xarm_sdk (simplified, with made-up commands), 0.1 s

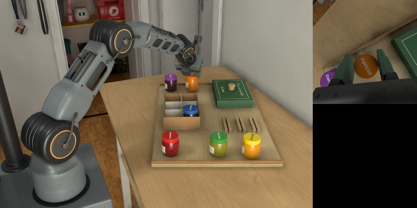R 638 357 90, 45 48 -76, 73 -69 0, 47. Camera 77 -798 613, 29 84 -46, 94 -35 -4
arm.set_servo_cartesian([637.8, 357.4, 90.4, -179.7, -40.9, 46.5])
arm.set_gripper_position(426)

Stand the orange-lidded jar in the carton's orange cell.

arm.set_servo_cartesian([632.5, 352.6, 121.9, -180.6, -42.4, 47.1])
arm.set_gripper_position(336)
